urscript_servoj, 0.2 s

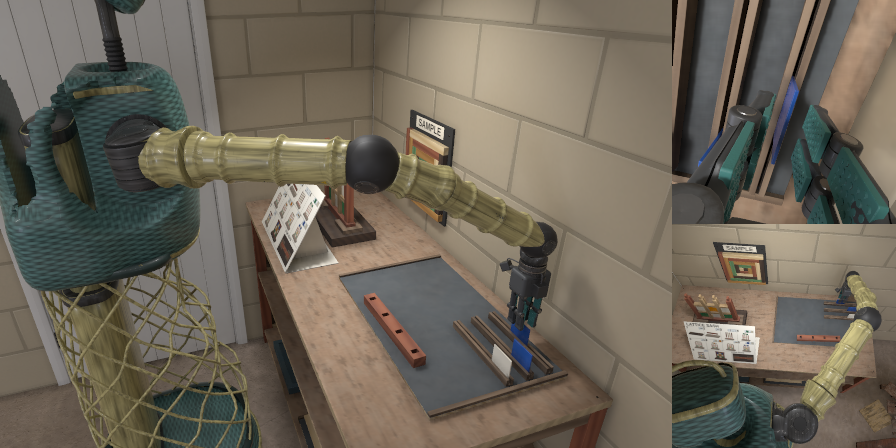R joints 97 37 35 50 -48 -58 -91, 918 -566 894, 0 0 -100, 100 -3 0, 26. Torso joints 789. Base. Camera 125 -1334 1670, 31 84 -44, 94 -35 -2
servoj([1.6923, 0.6495, 0.6114, 0.8709, -0.8311, -1.0111, -1.5869])
rq_move(195)
set_torso([0.789])
set_base([0.000, 0.000, 0.0000])

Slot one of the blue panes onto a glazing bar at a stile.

servoj([1.6737, 0.6444, 0.6134, 0.8569, -0.8263, -1.0003, -1.5929])
set_base([0.000, 0.000, -0.0003])
